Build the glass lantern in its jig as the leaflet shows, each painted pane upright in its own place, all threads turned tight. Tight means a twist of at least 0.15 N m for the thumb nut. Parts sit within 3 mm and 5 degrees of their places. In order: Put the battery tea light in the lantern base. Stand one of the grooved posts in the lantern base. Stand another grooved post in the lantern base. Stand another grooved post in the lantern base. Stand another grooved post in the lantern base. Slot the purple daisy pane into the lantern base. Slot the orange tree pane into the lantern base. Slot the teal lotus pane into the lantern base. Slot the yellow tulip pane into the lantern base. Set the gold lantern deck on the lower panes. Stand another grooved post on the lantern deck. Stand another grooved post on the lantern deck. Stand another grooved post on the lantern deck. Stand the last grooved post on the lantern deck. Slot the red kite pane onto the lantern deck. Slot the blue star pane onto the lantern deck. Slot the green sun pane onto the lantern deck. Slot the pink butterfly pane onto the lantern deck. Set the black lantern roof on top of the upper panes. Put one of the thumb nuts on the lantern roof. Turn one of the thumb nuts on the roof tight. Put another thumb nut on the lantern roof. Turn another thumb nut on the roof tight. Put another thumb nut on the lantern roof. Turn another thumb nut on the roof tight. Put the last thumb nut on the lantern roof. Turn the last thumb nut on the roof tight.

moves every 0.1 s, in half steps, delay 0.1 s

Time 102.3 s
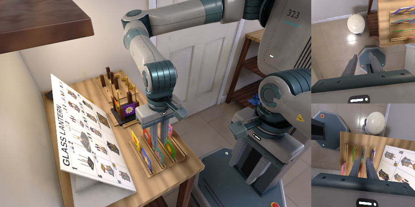C541 R502631346500600500412500452022e485561429 L556615312500600500450500586046e589543235

hold
hold
hold
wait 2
R500514502
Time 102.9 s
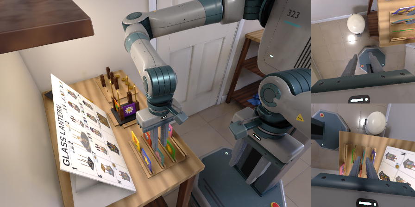C541 R503633346500600500413500451022e485562429 L556615312500600500450500586046e589543235

R498532504
R498542504e504518504
R500540502
R502528502
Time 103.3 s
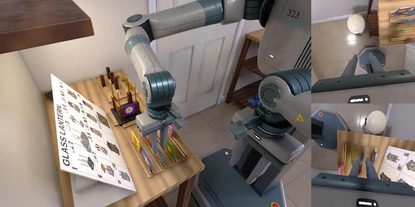C541 R502639346500600500413500451022e485564429 L556615312500600500450500586046e589543235

hold
hold
hold
R500498502500502500478
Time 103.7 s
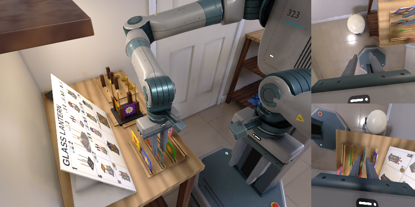C541 R502641346500600500413500451022e485565429 L557615312500600500450500586046e589543235

hold
hold
hold
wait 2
R502474500
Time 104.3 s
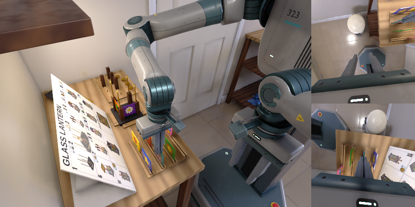C541 R502641346500600500412500452002e485565429 L556615312500600500450500586046e589543235

R502448500
R502412502
R499390510
R490380529500498500500
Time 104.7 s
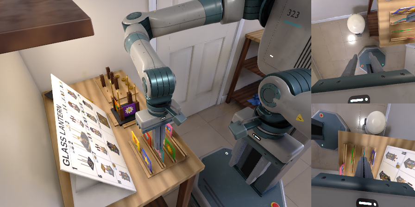C541 R502629347500600500412500452002e484559430 L556615312500600500450500586046e589543235

R480386552
R467402580
R460418599498500498500e499446604
R453428610e506454617
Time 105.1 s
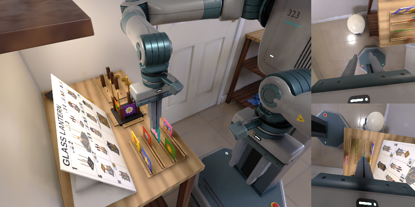C541 R497612357500600499413500451002e483549441 L557615312500600500450500586046e589543235

R452434614
R452434614500498500500
R453436612
R452438614500498500500
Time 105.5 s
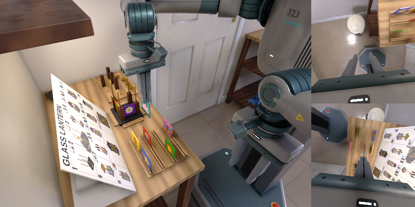C541 R489601376500600498413499451002e486542462 L556615312500600500450500586046e589543235

R452444616
R450458620
R448470622500498500500
R448484624e548494600
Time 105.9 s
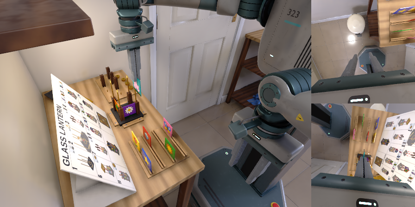C541 R480594396501600498413500450002e492539481 L556615312500600500450500586046e589543235

R448500620e549500592
R460538595500500500500e542512572
R475578562e530530547
R487604531e516536523
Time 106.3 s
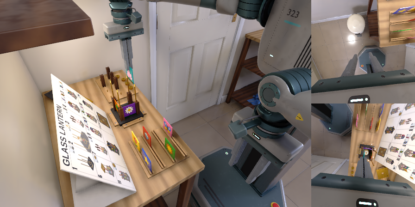C541 R473598413502600497414500450002e500541494 L556615312500600500450500586046e589543235

R495608512
R502592502
R504568498
R504546498
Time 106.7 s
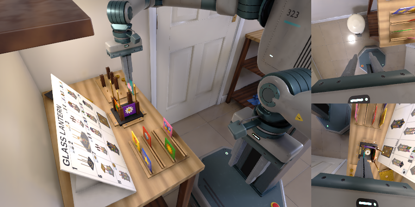C541 R472615415502600498414500450002e501547496 L556615312500600500450500586046e589543235

R504532500
R502518500
hold
hold
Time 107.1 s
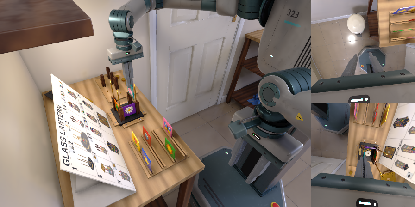C541 R472619415501600497414500450002e502548496 L556615312500600500450500586046e589543235

hold
hold
hold
R504498498
R504496496
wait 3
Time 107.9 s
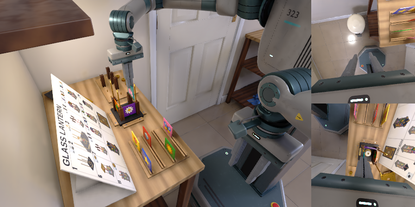C541 R472619415501600497414500450002e502548496 L556615312500600500450501586046e589543235

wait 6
R506498500
R510498503
R512500505
R510502503
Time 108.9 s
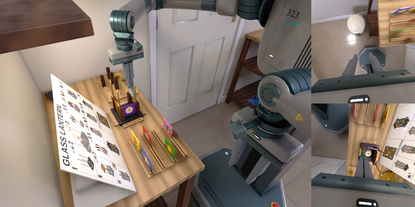C541 R473619415501600497414500450002e502548496 L556615312500600500450500586046e589543235

R508504503500498498500
R504506500
hold
R502502500
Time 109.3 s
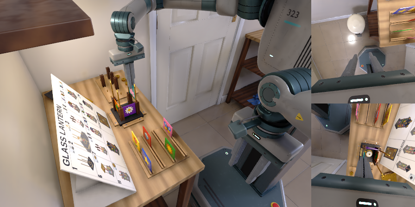C541 R473621415502600497414501449002e502549496 L556615312500600500450500586046e589543235

R502500500
R502500502502502502500
R500502502
R500506502
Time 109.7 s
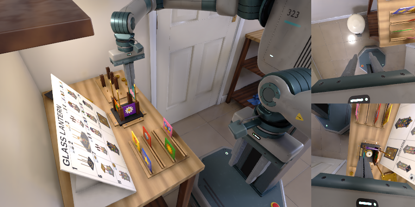C541 R473621415502600498414500449002e502549496 L556615312500600500450500586046e589543235

R502508500502500502500
R502498500500500500500
hold
hold
hold
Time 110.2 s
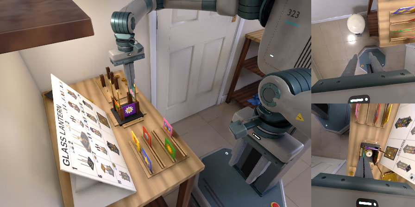C541 R473621415502600497414501449002e502549496 L556615312500600500450500586046e589543235

hold
hold
R502492500502500502500
R500488500
R496486496
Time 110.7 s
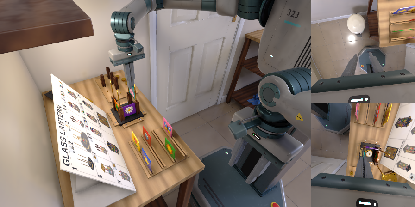C541 R473620416502600498414500450002e502549496 L556615312500600500450501586046e589543235

R495490492500500500500
R497494492
hold
hold
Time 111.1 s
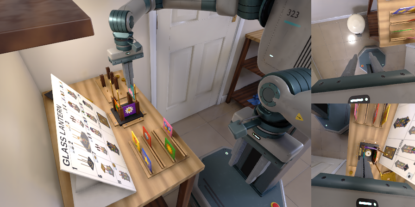C541 R472619415502600498414500450002e501549495 L556615312500600500450500586046e589543235

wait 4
R506498500
R510498503
R512498505
R510502505
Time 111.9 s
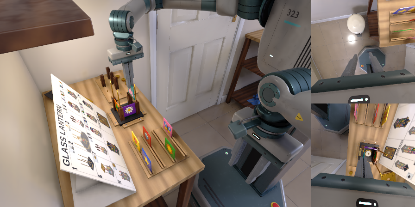C541 R473619415502600498414500450002e501549496 L556615312500600500450500586046e589543235

R506504502
R504506500
R502504500
R502502500
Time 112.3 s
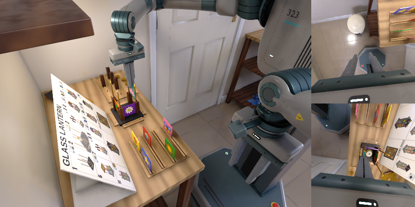C541 R473620415502600498414500450002e502549496 L556615312500600500450500586046e589543235

R502500502
hold
R502500502
R502502500
